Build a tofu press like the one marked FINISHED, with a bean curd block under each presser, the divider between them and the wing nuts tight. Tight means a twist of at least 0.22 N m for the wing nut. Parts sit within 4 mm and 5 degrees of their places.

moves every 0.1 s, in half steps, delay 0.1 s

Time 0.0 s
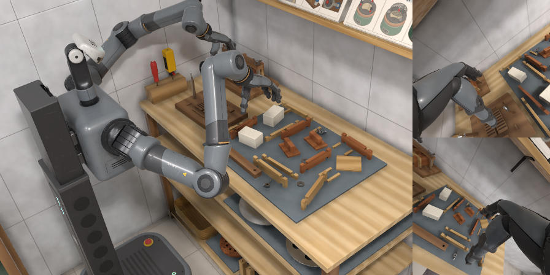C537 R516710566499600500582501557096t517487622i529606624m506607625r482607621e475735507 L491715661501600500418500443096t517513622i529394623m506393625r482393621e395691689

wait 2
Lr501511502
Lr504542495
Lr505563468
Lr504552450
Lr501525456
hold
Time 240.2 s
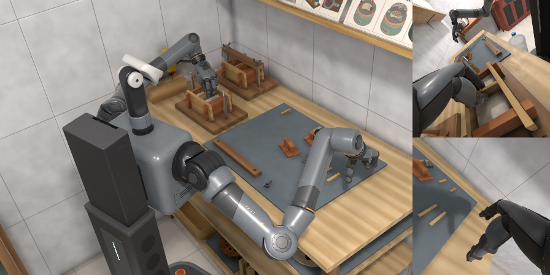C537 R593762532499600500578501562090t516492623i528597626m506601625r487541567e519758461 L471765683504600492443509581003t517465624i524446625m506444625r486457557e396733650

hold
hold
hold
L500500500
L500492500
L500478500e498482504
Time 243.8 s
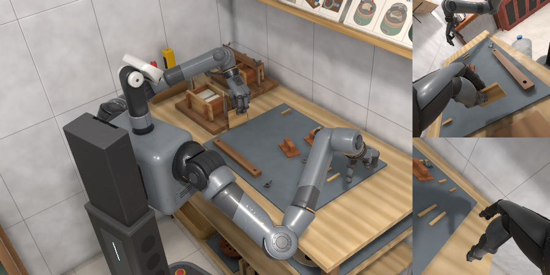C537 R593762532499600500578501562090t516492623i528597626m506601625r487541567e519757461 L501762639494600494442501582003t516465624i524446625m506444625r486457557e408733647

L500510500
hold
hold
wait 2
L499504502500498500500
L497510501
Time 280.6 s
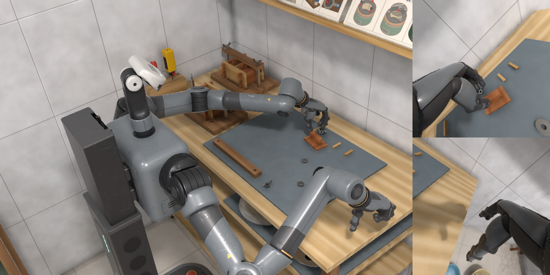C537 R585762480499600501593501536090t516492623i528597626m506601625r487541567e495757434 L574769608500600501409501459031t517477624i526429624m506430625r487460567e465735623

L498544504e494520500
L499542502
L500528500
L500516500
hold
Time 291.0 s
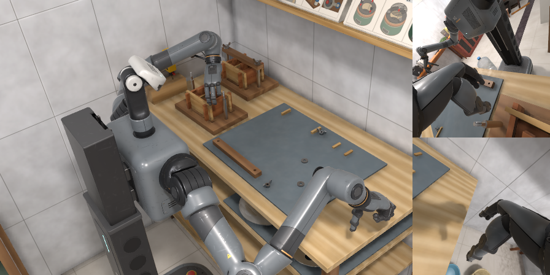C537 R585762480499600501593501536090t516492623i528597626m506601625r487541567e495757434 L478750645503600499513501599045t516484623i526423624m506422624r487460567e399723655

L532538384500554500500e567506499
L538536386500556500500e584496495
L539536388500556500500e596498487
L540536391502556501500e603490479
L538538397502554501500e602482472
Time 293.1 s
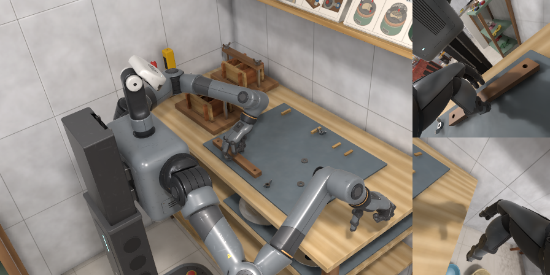C537 R585762480499600501593501536090t516492623i528597626m506601625r487541567e495757434 L495781596500600499584501555045t516485623i526423624m506422624r487460567e441727647

L500516500
L500506500
hold
hold
Lt500494500i500504500m500504500
hold
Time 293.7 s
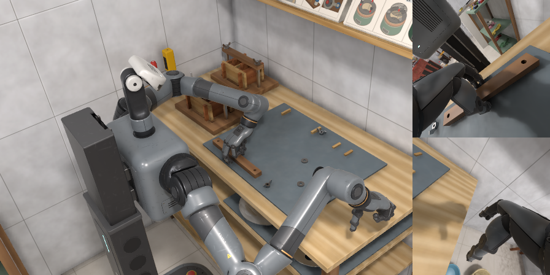C537 R585762480499600501593501536090t516492623i528597626m506601625r487541567e495757434 L495785596500600499584500555045t516484623i526423624m506422624r487460567e441729647

Li500504500m500504500
Lt500496500i500504500m500504500
Lt500497500i500504500m500504500
Lt500497500i500504500m500504500
Lt500496500i500504500m500504500
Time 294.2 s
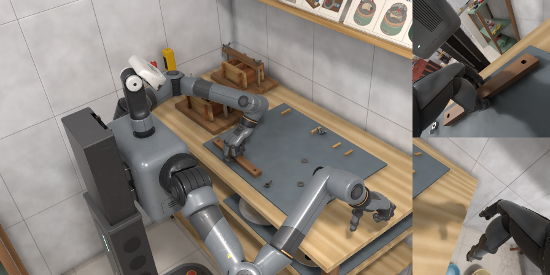C537 R585762480499600501593501536090t516492623i528597626m506601625r487541567e495757434 L495785596501600499584500555031t516477623i526430624m506429624r487460567e441729647

Lt500501500i500501500m500504500
Lt501497500i500501500m500501500
Lt501488498i500505499m500504499r500500498
Lt502478494i499509498m500507497r500500497
Lt502477493i499511497m500510496
L500496500t502477493i499513497m500512496r500500497
L500490500r500500497
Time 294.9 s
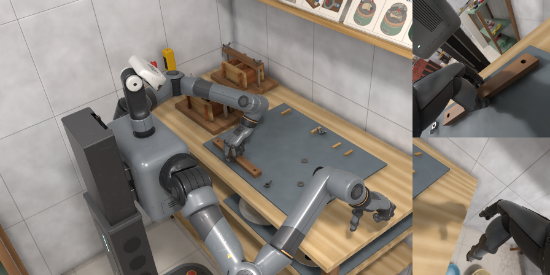C537 R585762480499600501593501536090t516492623i528597626m506601625r487541567e495757434 L495785596501600499584500555026t516474623i526431625m506431624r487460564e441729647

L500482500r500500497
L500472500r500500497
L500470500
L498474499t503477493r500499497e498480504
L500482500
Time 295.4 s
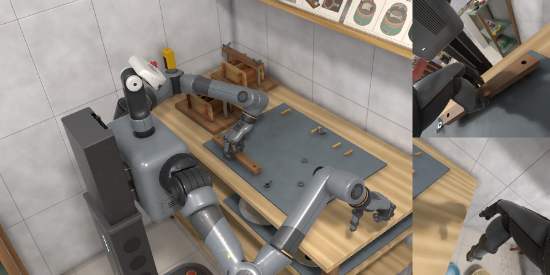C537 R585762480499600501593501536090t516492623i528597626m506601625r487541567e495757434 L495779596501600499584500555026t516475623i525432625m506432624r487460560e441727647

hold
Lr500499498
hold
hold
L498488506500494500500
L495474513500486500500
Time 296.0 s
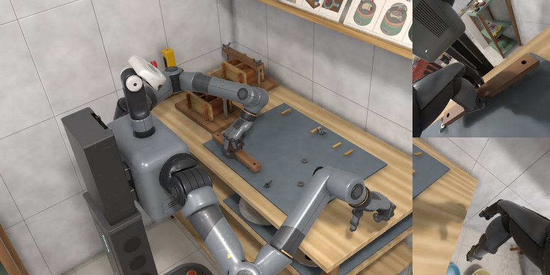C537 R585762480499600501593501536090t516492623i528597626m506601625r487541567e495757434 L495777596501600499584500555026t516475623i525432625m506432624r487458556e441725647

L492452525500474500500
L492430536500464500500
L490410546500454500500
L488400551500448500500e433444522
L485396552497446501500
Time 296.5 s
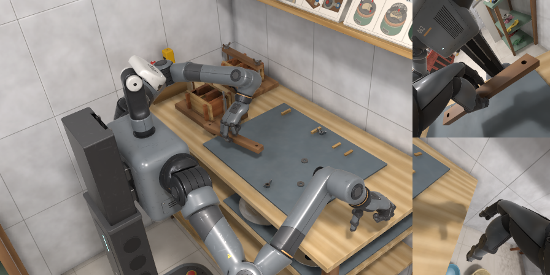C537 R585762480499600501593501536090t516492623i528597626m506601625r487541567e495758434 L493762604501600499565500576026t516475623i525432625m506432624r487458556e431717652

L487398553497444501500
L486410555499444502500
L486428555499444502500
L486454555500444500500
L487476553500446500500e432474498
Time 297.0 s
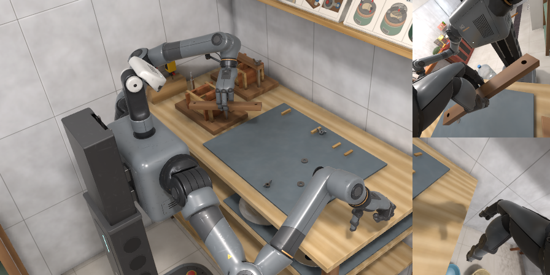C537 R585762480499600501593501536090t516492623i528597626m506601625r487541567e495758434 L489737618502600498518501598026t516475623i525432625m506432624r487458556e412705655

L487490553499446502500
L486496555500444500500
L484500554500444500500
L485498552500446500500
L487500553500446500500
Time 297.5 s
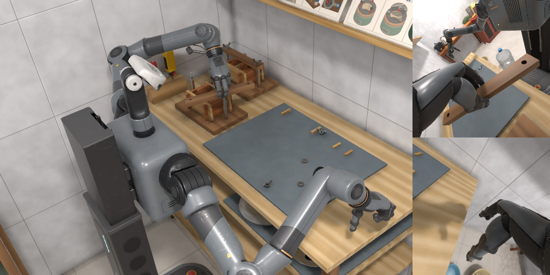C537 R585762480499600501593501536090t516492623i528597626m506601625r487541567e494757434 L485733633502600499465502594026t516475623i525432625m506432624r487458556e393700652

L487500553500446500500
L485500552500444500500
L485500552500444500500
L485498552500446500500
L487498553500446500500
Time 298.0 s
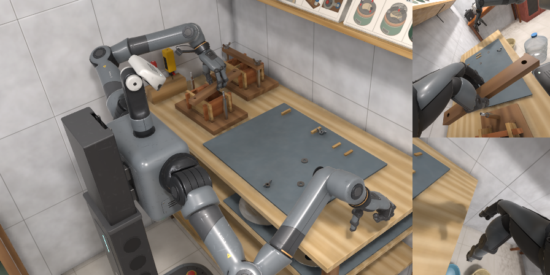C537 R585762480499600501593501536090t516492623i528597626m506601625r487541567e494757434 L481734647502600499423502564026t516475623i525432625m506432624r487458556e378696646

L487500553500446500500
L487500553502444501500
L485500552502444501500
L485498552500444500500
L487498553500446500500
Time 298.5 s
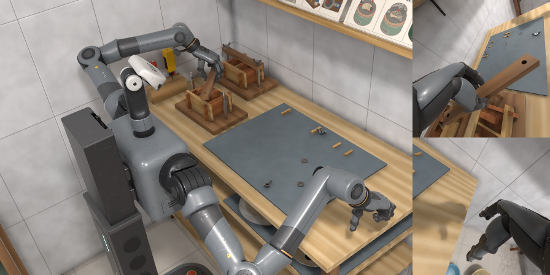C537 R585762480499600501593501536090t516492623i528597626m506601625r487541567e494757434 L477734662502600500401502516026t516475623i525432625m506432624r487458556e369692640

L487500553500446500500
L488500551502444501500
L486500550502446501500
L487506547500450500500
L490514541500456500500
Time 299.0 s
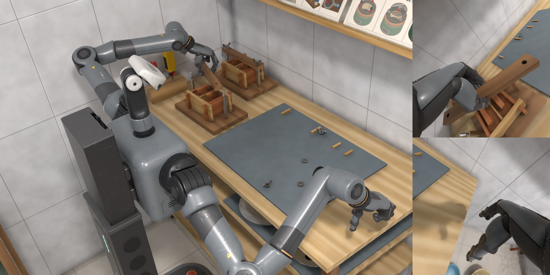C537 R585762480499600501593501536090t516492623i528597626m506601625r487541567e494757434 L473734677501600500407501464026t516475623i525432625m506432624r487458556e366689636

L492524529502468501500
L494530519502480501500
L497526507502490501500
L499520502
L500510500
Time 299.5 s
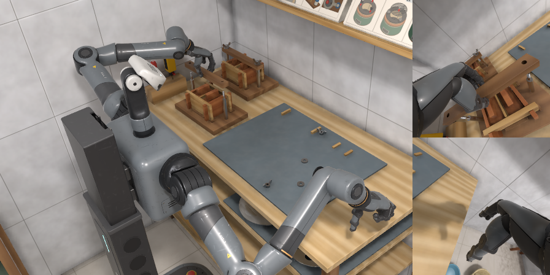C537 R585762480499600501593501536090t516492623i528597626m506601625r487541567e494757434 L471740684501600501419501441026t516475623i525432625m506432624r487458556e366690637

L500504500
hold
hold
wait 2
L499502497
L499506497
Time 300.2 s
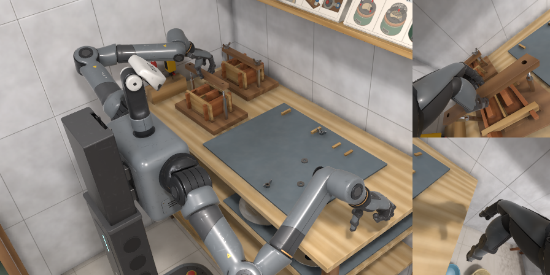C537 R585762480499600501593501536090t516492623i528597626m506601625r487541567e494757434 L471741684501600501419501441026t516475623i525432625m506432624r487458556e366690637

L497508497
L497514497
L499522497t504478493r500499500
L499532497
L500538500
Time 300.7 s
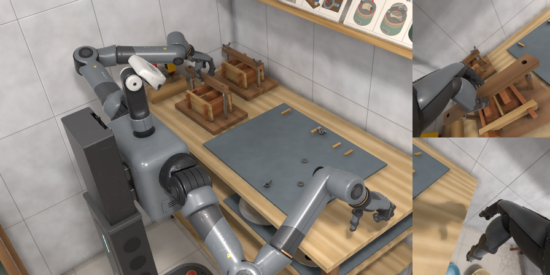C537 R585762480499600501593501536090t516492623i528597626m506601625r487541567e494757434 L471745683501600501419501441026t516475623i525432625m506432624r486458556e366689637

L500540500
L500534500
L498522499
L498512499
L500504500
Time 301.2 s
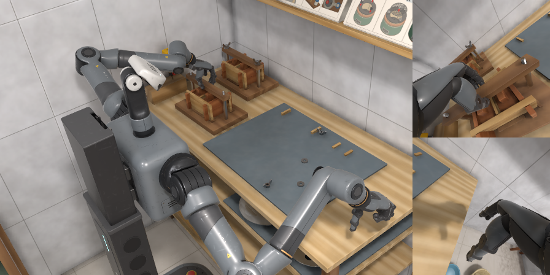C537 R585762480499600501593501536090t516492623i528597626m506601625r487541567e494757434 L471754683501600501419501441026t517475623i525432625m506432624r486457556e367690638

L500502500
hold
hold
Lt502483496i499509498m500509497
Lt501494499i500503499m500503499
Lt500501500i500499500m500499500
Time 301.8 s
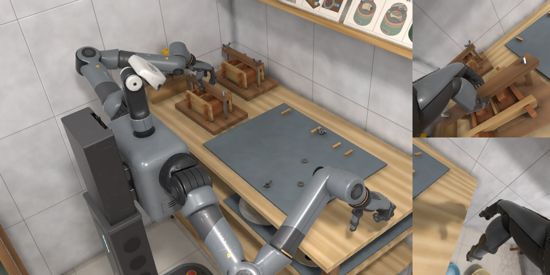C537 R585762480499600501593501536090t516492623i528597626m506601625r487541567e494757434 L471755683501600501419501441026t517475623i525432625m506432624r486457556e367691638

Lt500501500
Lt500501500i500498500m500498500
Lt500502500i500498500m500498500
Lt500505500i501495500m500495500r500501502
Lm500496500r500501505
Lt500503500r500501505
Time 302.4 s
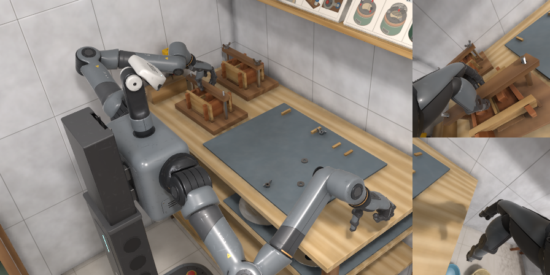C537 R585762480499600501593501536090t516492623i528597626m506601625r487541567e494757434 L471755683501600501419501441036t517480624i526427625m506427625r486458557e367691638

Lr500501505
Lr500501505
L500496500r500501504
L500490500r500501503
L500480500
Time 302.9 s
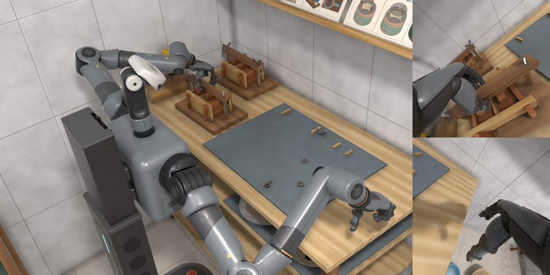C537 R585762480499600501593501536090t516492623i528597626m506601625r487541567e494757434 L471754683501600501419501441040t516482624i526425625m506425625r487459565e367691638

L500470500r500500501e494502498
L500466500t500499500
L500466500
L498476499
L500484500
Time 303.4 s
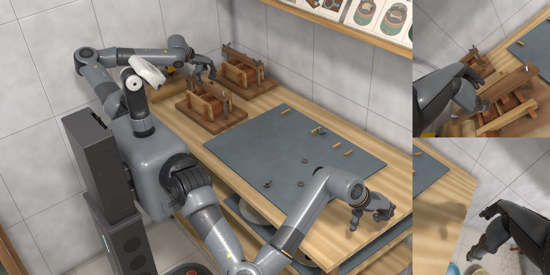C537 R585762480499600501593501536090t516492623i528597626m506601625r487541567e494757434 L471747683501600501419502441039t517481624i526425625m506425625r487460566e366690637

L500492500
L500496500
hold
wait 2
Lt500501500i500499500m500501500
Lt500508501i501491501m500510495
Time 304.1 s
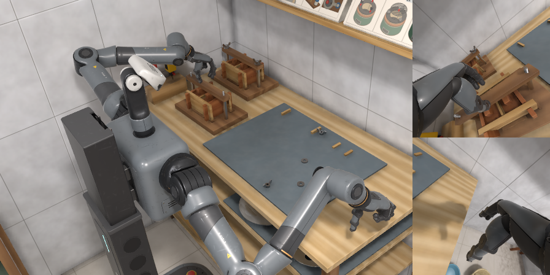C537 R585762480499600501593501536090t516492623i528597626m506601625r487541567e494757434 L471745683501600501419501441039t517481624i526425625m506425625r487460566e366690637

Lt500519501i502480501m500522480
Lt500527499i502474499m500528462
Lt501524497m500520458
Li501489498m500508473
Lt500507498
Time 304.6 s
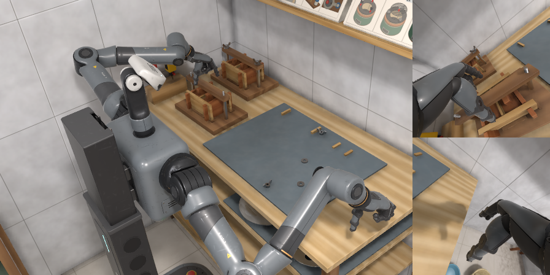C537 R585762480499600501593501536090t516492623i528597626m506601625r487541567e494757434 L471745683501600501419501441065t517509623i529398625m506456582r487460566e366690637

Lm500500496
hold
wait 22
L503500499t500497501
L508500490t500487502i499505501
L517500479t500483500i499511501
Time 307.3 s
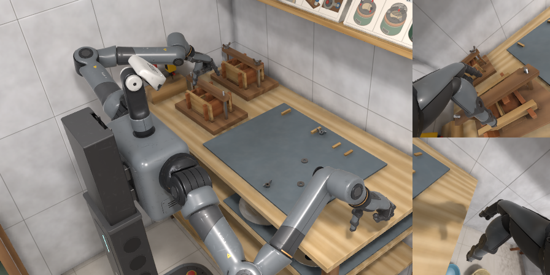C537 R585762480499600501593501536090t516492623i528597626m506601625r487541567e494757434 L471745683501600501419501441070t517512622i529395624m506456575r487460566e366690637

L536500459t500484496i499514501
L553500438t500488490i499512496
L567498419t500488486i499512490
L576498410500502500500t500489489i499512485
L582500406t500495494i499511488
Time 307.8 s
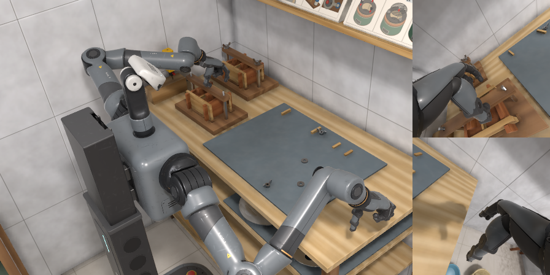C537 R585762480499600501593501536090t516492623i528597626m506601625r487541567e494757434 L485745667501600501419501441034t517487612i527417618m506456575r487460566e372694643

L582500406t500498498i500503494
L580500405t500498499i500503498e596546539
L580498405501502498500
L580498405t500494499i499506498m500500498r500500499
L580500405t500498499i500502499m500500499r500501500
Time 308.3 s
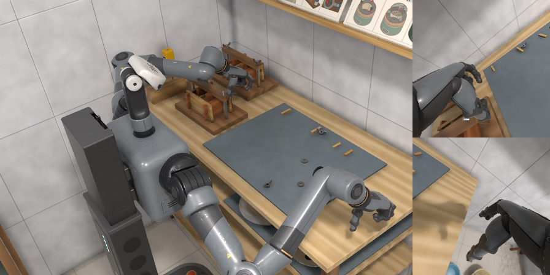C537 R585762480499600500593501536090t516492623i528597626m506601625r487541567e494757434 L507745642501600501419502442024t517482608i527425609m506456575r487460566e396707654

L580500405t501494499i500506499m500500498r500500498e624520492
L580502405t500502500i500499501m500500501r500500501
L579502407500502500500i500498501
L576508408
L573524411
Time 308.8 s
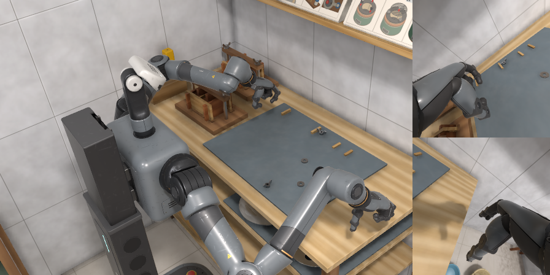C537 R585762480499600500593501536090t516492623i528597626m506601625r487541567e495758434 L530745617501600501418501442022t517480607i526427609m506456575r487460567e430714652

L569542416501502498500e587512451
L566556423
L562568426
L559578429
L555578434
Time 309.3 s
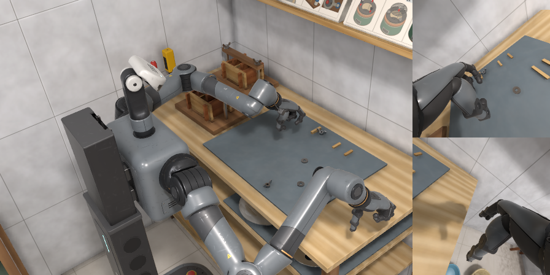C537 R585762480499600500593501536090t516492623i528597626m506601625r487541567e495757434 L549759595501600501418501443023t517481607i526426609m506456575r487460567e454719638

L543570448
L533562462e529524460
L519544480e516514476
L507526494
L499514502
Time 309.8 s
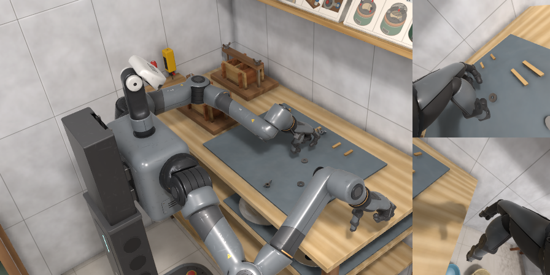C537 R585762480499600501593501536090t516492623i528597626m506601625r487541567e495757434 L558775584501600501418501443023t517481607i526426609m506456575r487460567e465726626

hold
hold
L500500500
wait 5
L499498502
hold
hold
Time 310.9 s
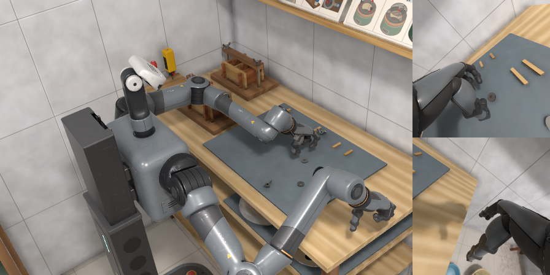C537 R585762480499600501593501536090t516492623i528597626m506601625r487541567e495757434 L558776584501600501418502443023t517481607i526426609m506456575r487460567e465727626

hold
L499508502
L499518502502500501500
L499528502
L499538502
L499544502
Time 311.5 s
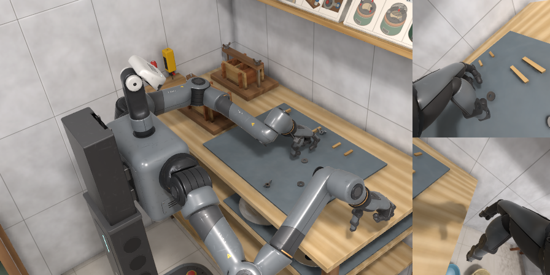C537 R585762480499600501593501536090t516492623i528597626m506601625r487541567e495757434 L558779584501600502418502443023t517481607i526426609m506456575r487460567e465729626

L499542502
L497534501
L500524500
L500514500
L500508500
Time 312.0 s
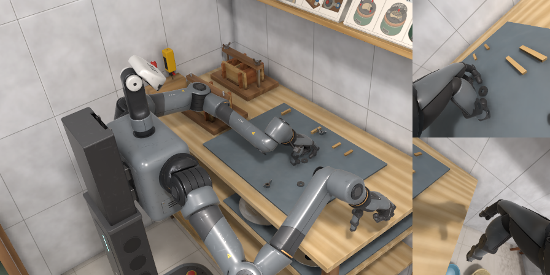C537 R585762480499600501593501536090t516492623i528597626m506601625r487541567e495757434 L558789585501600502418502443023t517481607i526426609m506456575r487460567e464734625

hold
Lt500500501
hold
Li500500501
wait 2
Lt501501501
L497506501
L497504501
L500502500
Lt500501502
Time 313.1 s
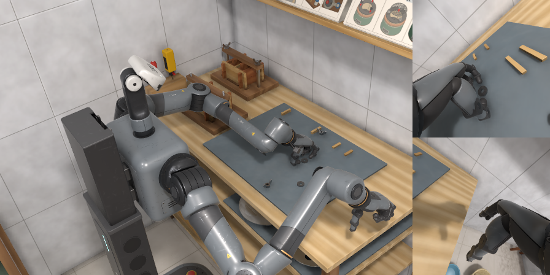C537 R585762480499600501593501536090t516492623i528597626m506601625r487541567e495757434 L558789585501600502418502443023t517481607i526427609m506456575r487460567e464734625

Lt500495500i500505500
hold
Li499505500
Li500505500
Lt500498500i500505500
Lt500498500i500505500
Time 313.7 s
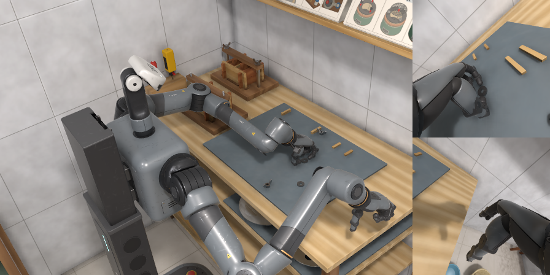C537 R585762480499600501593501536090t516492623i528597626m506601625r487541567e495757434 L558789584501600502418502443015t517476607i526433609m506456575r487460567e464734625

Lt500497500i500505500
Lt500496500i500505500
Li500505500
Lt500499500i500501499
Lt500497499i500503498m500500497r500500497
hold
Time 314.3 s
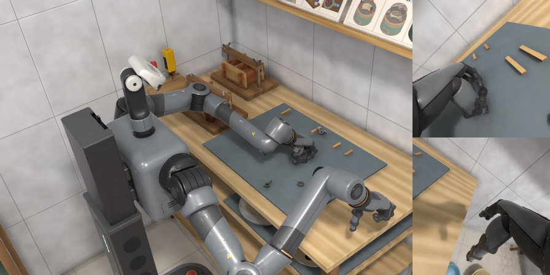C537 R585762480499600501593501536090t516492623i528597626m506601625r487541567e495757434 L558789584501600502418502443010t517474608i525439610m506456575r487460567e464734625

R500500500 L499502502t500496499i499505498m500500497r500500497
L499500502t500497499m500500497r500500497e502492501
L499492502
L500484500m500500497r500500497
L500476500
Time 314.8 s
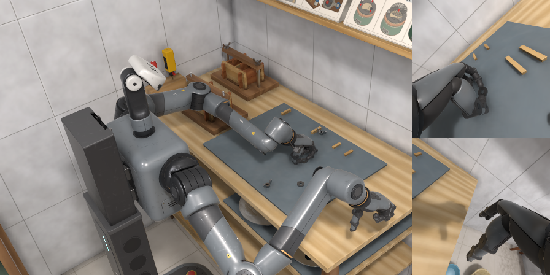C537 R585762480499600501593501536090t516492623i528597626m506601625r487541567e494757434 L558789585501600502418502443009t517473608i525438609m506456570r487460562e464732625

L500470500m500500497r500500497
L500472500
L500480500m500500497r500499498
L500490500
L500496500
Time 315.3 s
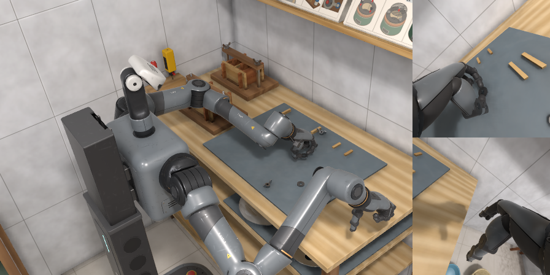C537 R585762480499600501593501536090t516492623i528597626m506601625r487541567e494757434 L558782585501600502418502443009t517473608i525438609m506456566r487459559e464730626

L500498500
hold
hold
hold
L492494510
L480488522
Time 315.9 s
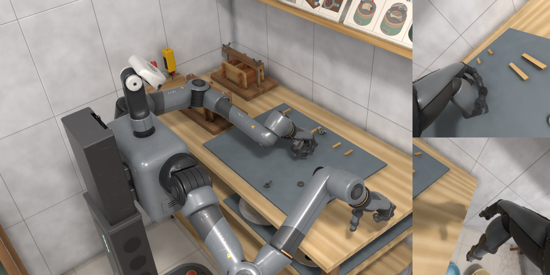C537 R585762480499600501593501536090t516492623i528597626m506601625r487541567e494757434 L558782585501600502418502443009t517473608i525438609m506456565r487459558e464730626

L464476541499500502500
L450466560e452478558
L435458575499498502500e435474569
L427452585498498504500e425472569
L423450588498498504500e413470566
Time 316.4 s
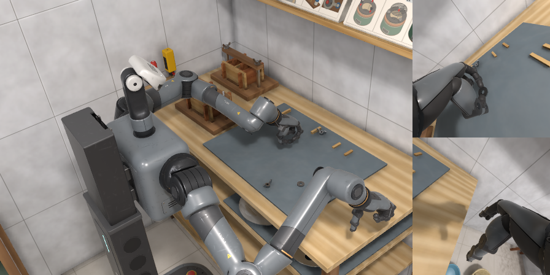C537 R585762480499600501593501536090t516492623i528597626m506601625r487541567e494757434 L545773599500600501418501442009t517473608i525438609m506456565r487459558e453726638

L423450588498498504500e408472557
L423450588498498504500e404466550
L423450589498498504500
L423448588498498504500
L423446589498498504500
